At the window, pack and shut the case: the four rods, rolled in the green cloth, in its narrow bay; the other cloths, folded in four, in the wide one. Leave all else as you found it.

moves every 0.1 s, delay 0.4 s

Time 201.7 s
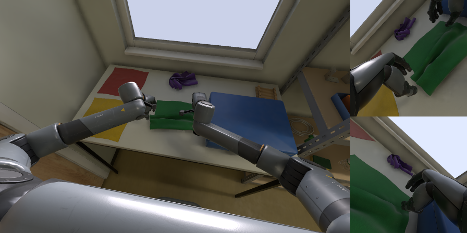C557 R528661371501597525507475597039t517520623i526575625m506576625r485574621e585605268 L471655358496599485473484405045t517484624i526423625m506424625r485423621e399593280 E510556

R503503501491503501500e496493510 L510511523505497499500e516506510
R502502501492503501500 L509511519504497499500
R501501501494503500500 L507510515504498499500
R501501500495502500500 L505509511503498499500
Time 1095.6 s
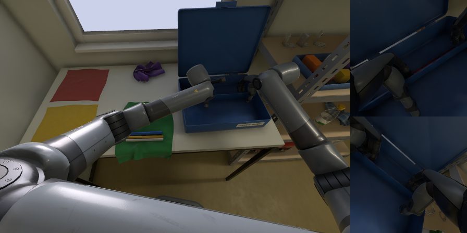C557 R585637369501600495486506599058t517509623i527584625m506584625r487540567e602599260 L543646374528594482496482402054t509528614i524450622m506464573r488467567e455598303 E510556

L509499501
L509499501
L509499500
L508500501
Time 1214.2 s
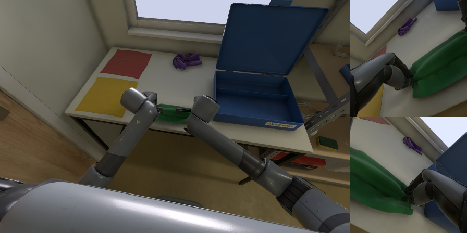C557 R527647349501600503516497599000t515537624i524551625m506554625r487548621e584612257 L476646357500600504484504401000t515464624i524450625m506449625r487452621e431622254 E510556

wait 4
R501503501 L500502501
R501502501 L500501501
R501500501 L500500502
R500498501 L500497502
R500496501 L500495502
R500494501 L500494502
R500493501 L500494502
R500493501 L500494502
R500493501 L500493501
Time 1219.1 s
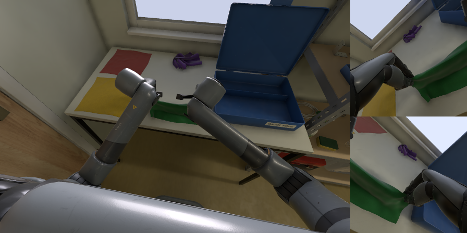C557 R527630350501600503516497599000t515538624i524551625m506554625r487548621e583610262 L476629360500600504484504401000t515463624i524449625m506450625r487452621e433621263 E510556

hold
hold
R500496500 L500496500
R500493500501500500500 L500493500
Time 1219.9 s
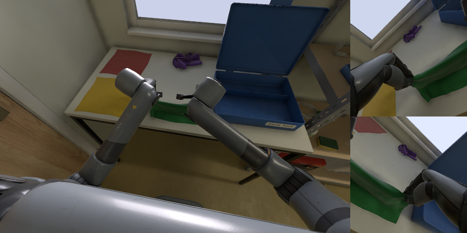C557 R527630350501600503516497599000t515538624i524551625m506554625r487548621e583610262 L476629360500600504484504401000t515463624i524449625m506450625r487452621e433621263 E510556

R500480500502500500500 L500480500
R500480499502500500500 L500480500501500500500
R500481499502500500500 L500481499502500500500
R500481499502500500500 L500481499503500500500
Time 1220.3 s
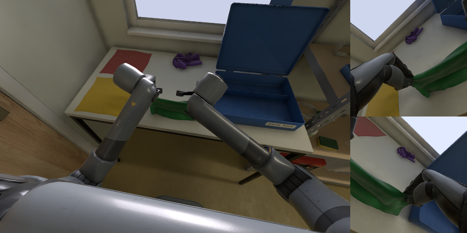C557 R527625350501600504516496599000t515538624i524551625m506554625r487548621e583609264 L476624360500600505485505401000t515463624i524449625m506450625r487452621e434620265 E510556

R500480499503500499500 L500481499502500500500
R500480499503500499500 L500481500503500499500
R500481500503500499500 L500481499503500499500
R500481499504500500500 L499481499504500500500
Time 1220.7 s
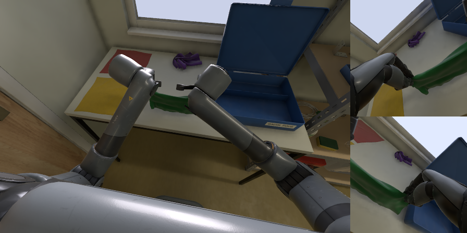C557 R527617350501600507516493598000t515538624i524551625m506554625r487548621e583607266 L476616360501600507485507401000t515463624i524449625m506450625r487452621e435620268 E510556

R500480499505500500500 L499480499504500500500
R500481499504500499500 L500481499504500499500
R500483499504500499500 L500483499504500499500
R500486499504500499500 L500485499504500499500
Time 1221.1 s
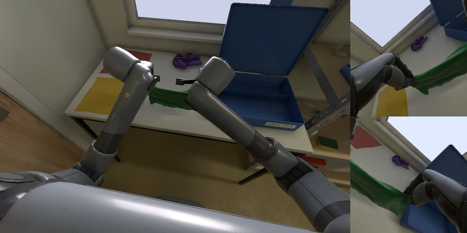C557 R527608350502599511516489598000t515538624i524551625m506554625r487548621e583606268 L476608360502599511485511402000t515463624i524449625m506450625r487452621e435619271 E510556

R500489499 L500488499503500500500
R500492499502500500500e503496503 L500492499503500500500
R500495499 L500496500
hold
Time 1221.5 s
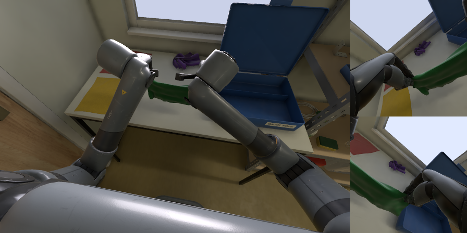C557 R527601350503598518516482597000t515538624i524551625m506554625r487548621e583605270 L476600360503598517485517403000t515463624i524450625m506450625r487452621e435618273 E510556

hold
hold
hold
hold
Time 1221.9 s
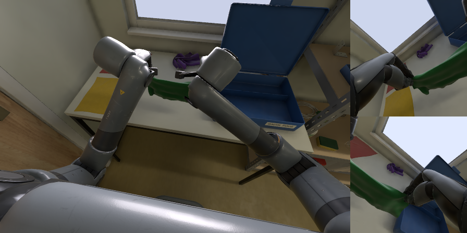C557 R527597350503598521516479596000t515538624i524551625m506554625r487548621e584603271 L476596360503598521485521403000t515463624i524450625m506450625r487452621e435618274 E510556

hold
hold
hold
hold
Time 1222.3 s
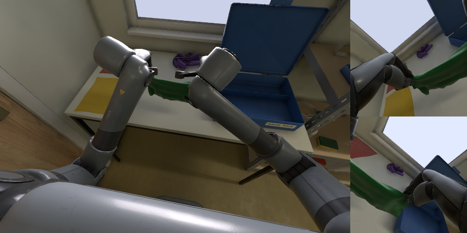C557 R527597350503598521516479596000t515538624i524551625m506554625r487548621e584603271 L476596360503598521485521403000t515463624i524450625m506450625r487452621e435618274 E510556

L499499499 B501500497
B509500486
B521499468
L502501503 B532498450
R504503505 B539498440
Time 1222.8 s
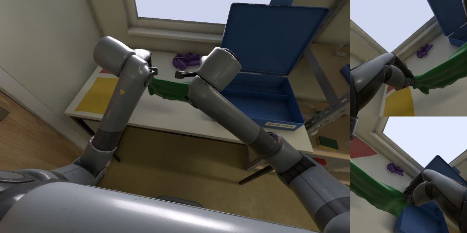C557 R527597350503598521516479597000t515538624i524551625m506554625r487548621e584603271 L476596360503598521485521403000t515463624i524450625m506450625r487452621e435618274 E510556

L504501503 B540498440
B536498446
B526499459
B514499480
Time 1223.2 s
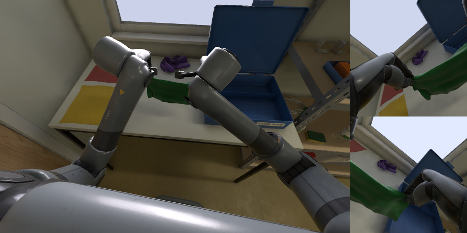C557 R527597350503598521516479596000t515538624i524551625m506554625r487548621e583603271 L476596360504598521485522403000t515463624i524450625m506450625r487452621e434618271 E510556

R498497496 L497498496
R497497497
L497498498
hold
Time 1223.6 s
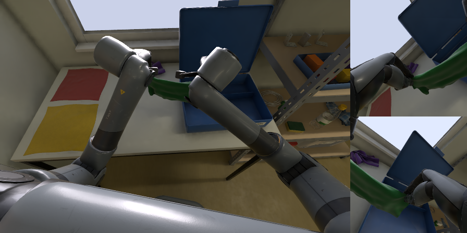C557 R527598350503598520516479597000t515538624i524551625m506554625r487548621e583603270 L476597359503598521485521403000t515463624i524450625m506450625r487452621e434618272 E510556

hold
hold
hold
hold
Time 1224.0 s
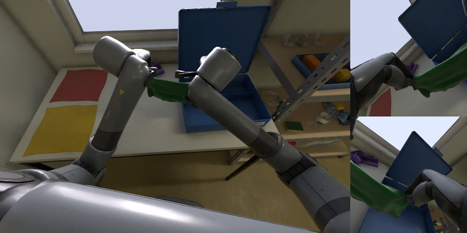C557 R527597350503598521516479596000t515538624i524551625m506554625r487548621e584603271 L476596360503598521485521403000t515463624i524450625m506450625r487452621e436618274 E510556

hold
hold
hold
R503500501 L503500500
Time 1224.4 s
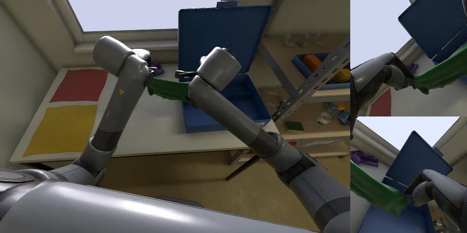C557 R527597350503598521516479596000t515538624i524551625m506554625r487548621e584603271 L476596360503598521485521403000t515463624i524450625m506450625r487452621e435618274 E510556

R507500503501499500500 L507500502
R512499505 L511499504501499500500
R516499508501498500500 L515499505501498500500
R519499510501498500500 L518499506501498500500
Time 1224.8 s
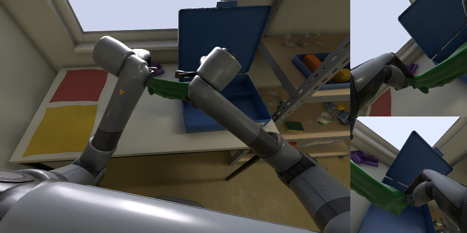C557 R527597350503598521516479597000t515538624i524551625m506554625r487548621e584603271 L476596360503598521485521403000t515463624i524450625m506450625r487452621e435618274 E510556

R520499511501498500500 L519500507502498500500
R521499512502498500500 L520500508502498500500
R521500512502497500500 L521500508502497500500
R522500512502497499500 L521500508
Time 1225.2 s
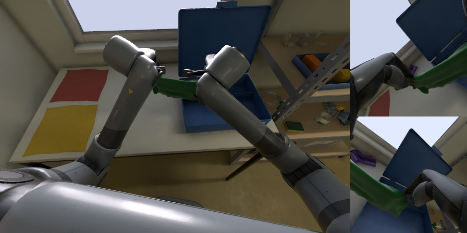C557 R533597353503598522513478597000t515538624i524551625m506554625r487548621e587603269 L481596362503598522487522403000t515463624i524450625m506450625r487452621e438617276 E510556

R522500513 L521500508501498499500
R521500513502498500500 L520500509502497499500e504493513
R519500513502497500500 L519500510502497500500e497491516
R520500514502497500500 L518500510502498500500e501491514
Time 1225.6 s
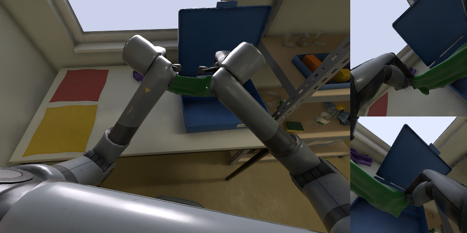C557 R542597359502597524510476597000t515538624i524551625m506554625r487548621e591602267 L490597365502597524490524403000t515463624i524450625m506450625r487452621e442616280 E510556

R520500514501497500500 L519501510501498500500
R520500514501498500500 L520501510501497500500
R520500514502498500500 L520501510502497500500e506492513
R519501515502497500500 L518501510502498500500e500489516
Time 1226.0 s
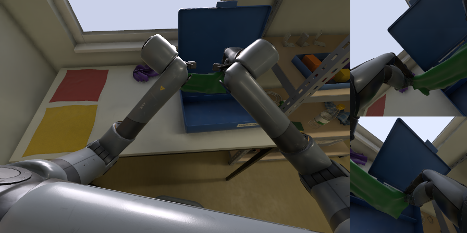C557 R550598365502596526506474596000t515538624i524551625m506554625r487548621e596601265 L499597370501596526494526404000t515463624i524450625m506450625r487452621e444613285 E510556

R518501515502497500500 L517501511502498500500e504490513
R518500516502498500500 L518501512502497499500e510491510
R518501516502498500500 L519502511502497499500e508489512
R518502516502497500500 L519503511501497500500e505487514
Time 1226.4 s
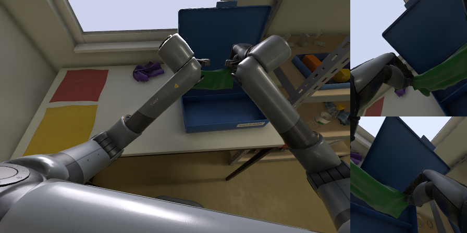C557 R559598371501596528502472596000t515538624i524551625m506554625r487548621e598599264 L507598374500596528498528404000t515463624i524450625m506450625r487452621e448610290 E510556

R517503516501497500500 L517504512501497500500e507488513
R517504516501497500500 L516505513502498500500e506488512
R516505516502497500500 L516506512502498500500e504487512
R515507516502498500500 L514508512502498500500e506490509
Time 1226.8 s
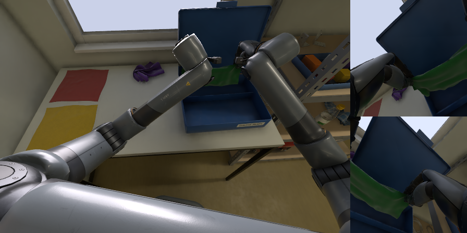C557 R567599379500595530498470595000t515538624i524551625m506554625r487548621e600596265 L516599379499595530502530405000t515463624i524450625m506450625r487452621e451605296 E510556

R513510516502498500500 L511512511502498500500e508495504
R510515514502498500500 L508516509e506499500
R507518510502499500500 L506519507501499499500e499498502
R504521506 L503521504e494497503
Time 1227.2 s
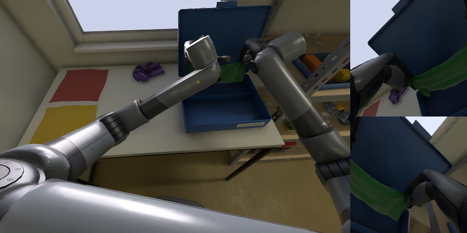C557 R574602386498595532494468595000t515538624i524551625m506554625r487548621e602594266 L523601385498595532506532405000t515463624i524450625m506449625r487452621e454599302 E510556

R502522504501500500500 L500520502501500500500e494500501
R501521502 L499519500e496503498
R500519500 L499517500
R500514499 L499513500
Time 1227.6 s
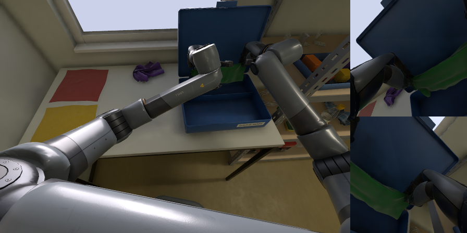C557 R578609392497594533492466594000t515538624i524551625m506554625r487548621e600593268 L527609389497594533508534406000t515463624i524450625m506449625r487452621e456597303 E510556

R500509499 L499508499
L499503499
R500500500
hold
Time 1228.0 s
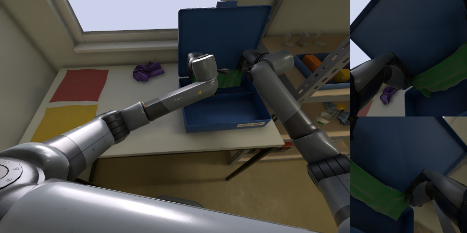C557 R578618392497594534492466594000t515538624i524551625m506554625r487548621e599596267 L527617389497594534508534406000t515463624i524450625m506449625r487452621e454598303 E510556

hold
R500499499
hold
hold
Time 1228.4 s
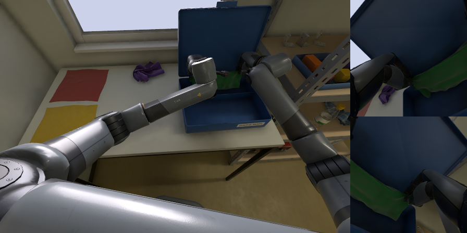C557 R578620393497594534492466594000t515538624i524551625m506554625r487548621e598597267 L527619389497594534508534406000t515463624i524450625m506449625r487452621e454599302 E510556

hold
hold
hold
hold
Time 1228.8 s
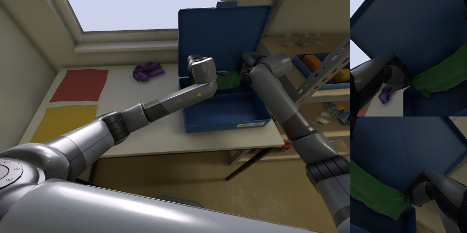C557 R578620392497594534492466594000t515538624i524551625m506554625r487548621e598597267 L527619389497594534508534406000t515463624i524450625m506449625r487452621e454599302 E510556

hold
hold
hold
R500501500 L500501499
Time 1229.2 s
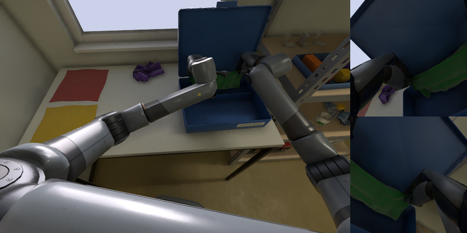C557 R578620392497594534492466594000t515538624i524551625m506554625r487548621e598597267 L527619389497594534508534406000t515463624i524450625m506449625r487452621e454599302 E510556

R500502500 L500503499
R500504499 L499505500
R500506499 L499506499
R500508497 L499507497500499500500
R501508496 L500508496
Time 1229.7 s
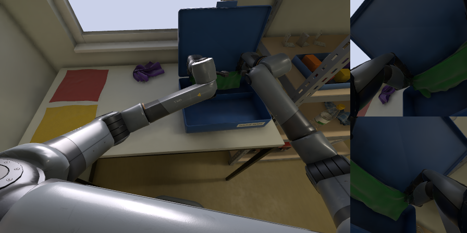C557 R578620393497594534492466594000t515538624i524551625m506554625r487548621e598597267 L527619389497594534508534406000t515463624i524450625m506449625r487452621e454599302 E510556

R501507494 L501508494
R501505492 L501506492
R501505491 L500505491
R501506491 L500505491
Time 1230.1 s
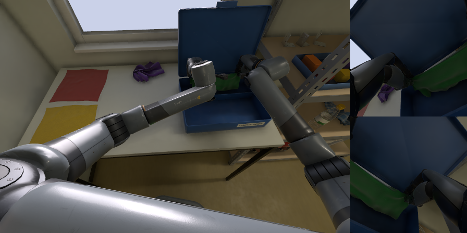C557 R578623392497594534492466594000t515538624i524551625m506554625r487548621e598598266 L526622389497594534508534406000t515463624i524450625m506449625r487452621e454600301 E510556

R500505492499499500500 L500506492499500500500
R501506492 L500506492
R501506492499500500500 L500506492499500500500
R501506492499500500500 L500505491499500500500
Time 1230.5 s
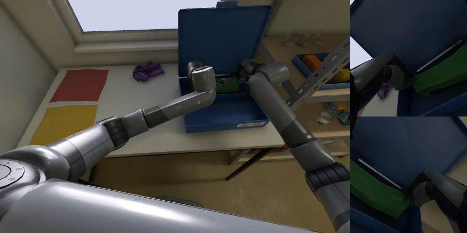C557 R578626389497594534492466594000t515538624i524551625m506554625r487548621e598600263 L527625386497594534509534406000t515463624i524450625m506449625r487452621e454602300 E510556

R501505492498500500500 L500505491499500500500
R501506492 L500506492499500500500
R501507493499500500500 L501507493498500500500
R501508494498500500500 L501508494
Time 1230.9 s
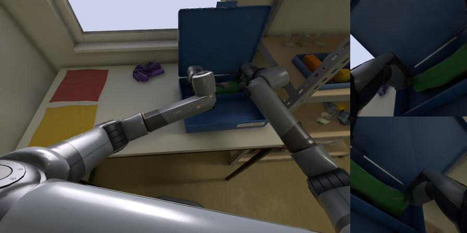C557 R579629385497594533492467594000t515538624i524551625m506554625r487548621e599601260 L527628382497595533509533406000t515463624i524450625m506449625r487452621e453603298 E510556

R500507495 L500508496498500500500
R500506496498500499500 L500507497498500499500
R500505498498500499500 L500505498498500499500
R500503499 L499503498
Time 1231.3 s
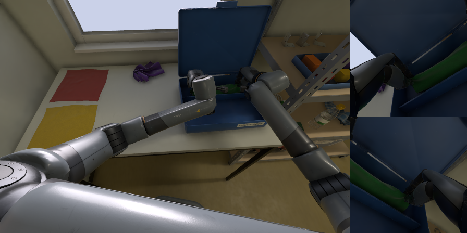C557 R579632382497595531492469595000t515538624i524551625m506554625r487548621e600602257 L527631379497595530509531405000t515463624i524449625m506450625r487452621e453605296 E510556

hold
hold
R500500500
hold
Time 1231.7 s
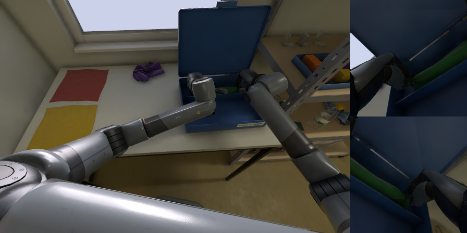C557 R579634381498596528491472596000t515538624i524551625m506554625r487548621e600603257 L527634378498596528509528405000t515463624i524449625m506450625r487452621e453606295 E510556

L500500500
hold
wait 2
R500500501 L500500501
R500501502 L500501503
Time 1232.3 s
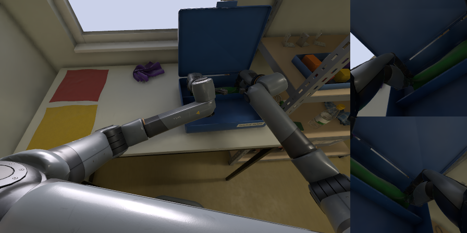C557 R579635381498596528491472596000t515538624i524551625m506554625r487548621e600603257 L527634378498596528509528404000t515463624i524449625m506450625r487452621e453606295 E510556

R499503504499500501500 L499502504499501501500
R499504505 L499503505
R499504507 L499505507e500496504
R499505507499500500500 L499506508e500496504
R499506508 L499506508499500500500
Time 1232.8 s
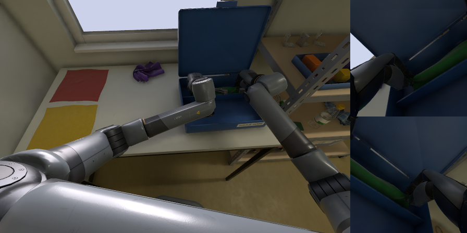C557 R579635381498596528491472596000t515538624i524551625m506554625r487548621e599603257 L527634378498596528509528404000t515463624i524449625m506450625r487452621e453606295 E510556

R499507508499500500500 L499505507
R499507507 L499506507499500499500
R500506506499500499500 L499507506499500499500
R500507505 L499507505499500500500
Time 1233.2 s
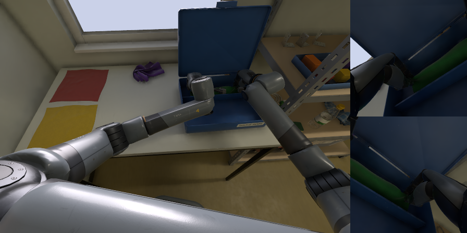C557 R579637384497596526492473596000t515538624i524551625m506554625r487548621e598602260 L527637381497596527508527404000t515463624i524450625m506449625r487452621e453605297 E510556

R500506504499500500500 L500506504499500500500
R499505503 L500505503
R500503502 L500503502
L499502501
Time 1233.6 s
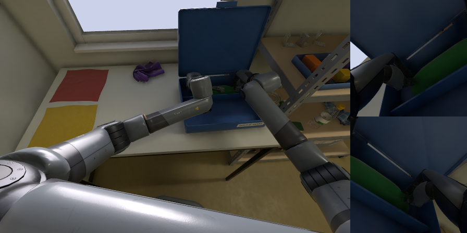C557 R578640387497597525491475596000t515538624i524551625m506554625r487548621e596601264 L527639384498597525508525404000t515463624i524450625m506449625r487452621e454604297 E510556

hold
hold
hold
hold
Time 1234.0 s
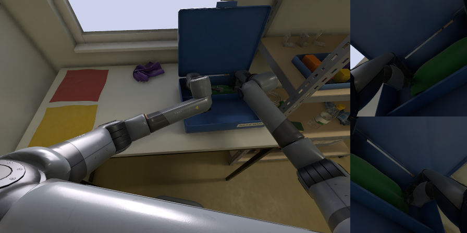C557 R578643389497597524491476597000t515538624i524551625m506554625r487548621e595601265 L527642386498597524508524403000t515463624i524450625m506449625r487452621e455604298 E510556

hold
hold
L500501501
hold
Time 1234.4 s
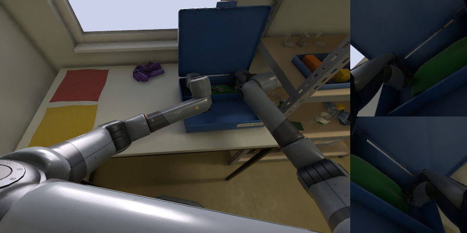C557 R578643389497597524491476597000t515538624i524551625m506554625r487548621e595601265 L527642386498597524508524403000t515463624i524450625m506449625r487452621e455604298 E510556

L500500500
hold
hold
hold
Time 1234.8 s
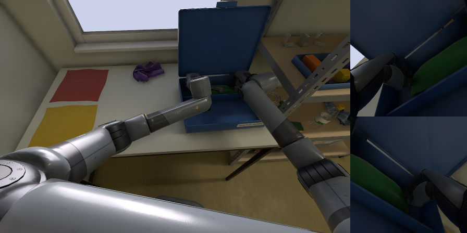C557 R578643389497597524491476597000t515538624i524551625m506554625r487548621e595601265 L527642386498597524508524403000t515463624i524450625m506449625r487452621e455604298 E510556

hold
hold
Rt505526489i499485494m500492496r500501500 Lt505474489i499515493m500507496r500499500
Rt504513495i500496498m500499498r499508501 Lt503487495i500504498m500499498r499492500
